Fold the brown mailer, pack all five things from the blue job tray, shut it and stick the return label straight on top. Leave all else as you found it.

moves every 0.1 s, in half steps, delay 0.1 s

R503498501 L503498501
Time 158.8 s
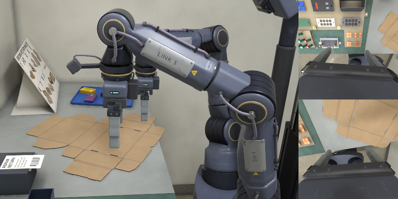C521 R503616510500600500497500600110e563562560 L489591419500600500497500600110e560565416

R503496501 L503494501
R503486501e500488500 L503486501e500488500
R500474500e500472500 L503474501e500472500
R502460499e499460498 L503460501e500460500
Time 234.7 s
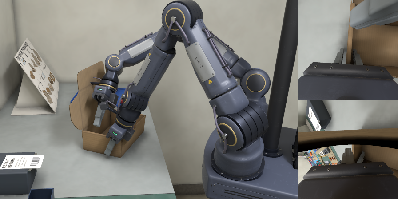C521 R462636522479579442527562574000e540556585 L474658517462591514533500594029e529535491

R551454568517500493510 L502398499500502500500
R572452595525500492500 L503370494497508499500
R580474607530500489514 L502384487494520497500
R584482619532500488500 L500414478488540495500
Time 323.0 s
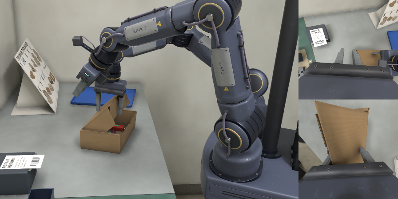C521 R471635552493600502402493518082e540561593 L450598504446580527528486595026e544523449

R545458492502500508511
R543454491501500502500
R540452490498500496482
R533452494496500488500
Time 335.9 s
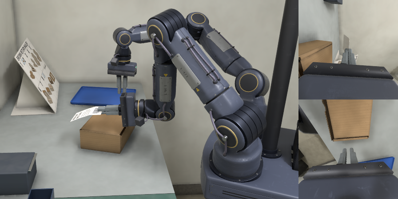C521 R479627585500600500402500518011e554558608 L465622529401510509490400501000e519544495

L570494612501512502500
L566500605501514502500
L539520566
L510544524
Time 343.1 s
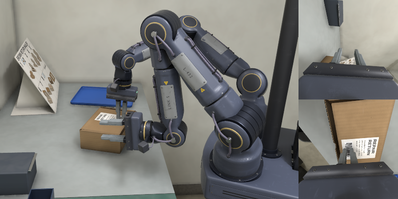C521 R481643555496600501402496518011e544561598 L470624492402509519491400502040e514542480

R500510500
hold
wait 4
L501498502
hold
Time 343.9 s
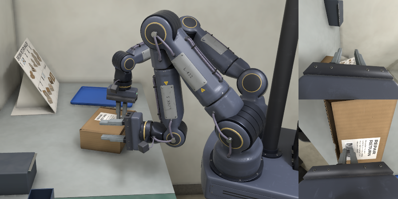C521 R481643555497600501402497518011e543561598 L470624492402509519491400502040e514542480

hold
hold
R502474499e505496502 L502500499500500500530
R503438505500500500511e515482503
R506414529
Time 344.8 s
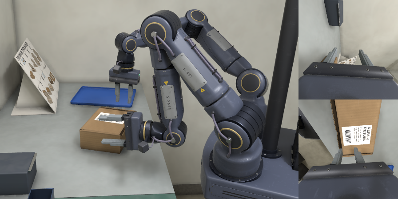C521 R483627566497600500402497518038e552554603 L470624492402509519491400502070e514542480

R523452610499500498519e549490538
R522452608499500498500e544494533
R523458601e537494524
R514472562501500497500e520498512
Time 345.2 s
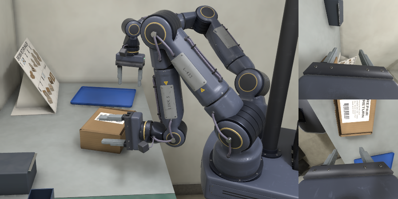C521 R487617589499600500402499518071e563551611 L470624492402509519491400502070e514542480

R508488523 L502498499
hold
hold
hold
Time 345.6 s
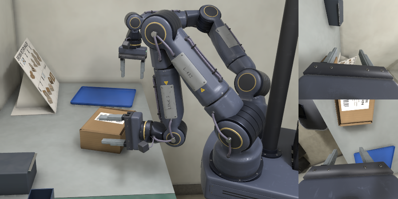C521 R489613597500600500402500518071e566551612 L470624492402509519491400502070e514542480

hold
hold
hold
hold
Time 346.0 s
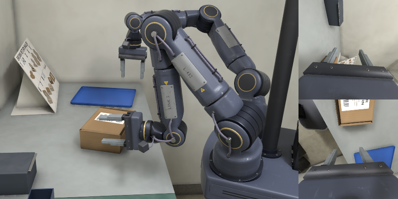C521 R489613597500600500402500518071e566551612 L470624492402509519491400502070e514542480

hold
hold
hold
hold
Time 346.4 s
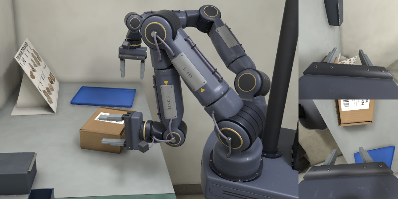C521 R489613597500600500402500518071e566551612 L470624492402509519491400502070e514542480

done
